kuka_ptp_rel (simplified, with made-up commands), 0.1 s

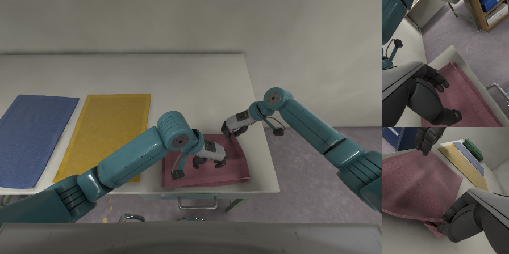R joints 39 29 -45 73 78 -69 -70, 459 -160 826, 0 0 -100, 2 100 0, 0, tips 14 41 122, 17 55 124, 4 54 124. L joints 28 10 -56 106 37 -80 -19, 319 -52 884, -1 9 -100, -14 99 9, 52, tips 15 -13 125, 21 -80 126, 4 -80 126. Torso joints 383. Base. Head 0 57. Camera 114 0 1425, 54 0 -84, 0 -100 0

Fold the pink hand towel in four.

R: GRIP(0.1)
L: PTP_REL {A1 1.18, A2 -3.72, A3 -1.50, A4 -4.61, A5 -0.73, A6 0.89, A7 -0.50}
